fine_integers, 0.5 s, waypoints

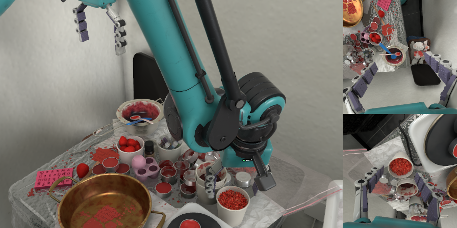R 533 -361 86, 16 14 -98, -66 75 0, 83. L 584 56 266, 0 0 -100, 0 100 0, 116. Camera 42 -580 629, 65 51 -57, 61 -79 0
53293,-36143,8563,-10428,27493,1039,8277,58433,5611,26584,-8,-31399,-30,11599

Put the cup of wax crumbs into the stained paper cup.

53240,-36159,6441,-10431,27505,1048,8279,58428,5619,26588,-5,-31407,-16,11600
